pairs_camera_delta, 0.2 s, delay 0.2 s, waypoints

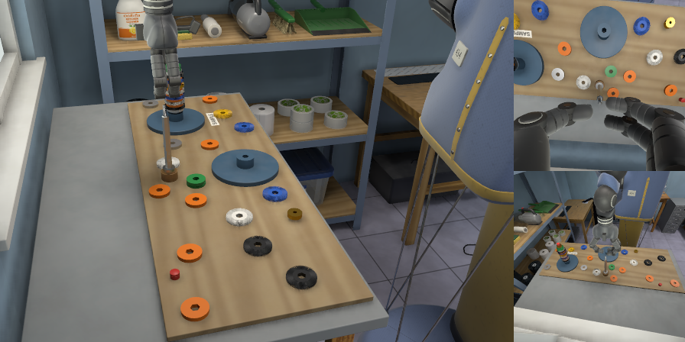R -205 -174 1135, -2 86 51, 29 49 -82, 17, tips 0 -21 158, 15 19 159, -15 19 159. Base. Camera 668, 2 -86 -51

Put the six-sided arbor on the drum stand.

position x=-4 y=+52 z=+32 rotation rx=-0.3 ry=+0.6 rz=+0.3 grip=+2 thumb thumb_x=+0 thumb_y=+0 thumb_z=+1 index index_x=+0 index_y=+2 index_z=+1 middle middle_x=+0 middle_y=+2 middle_z=+1 | base forward=+0 left=+0 turn_left=+0.0
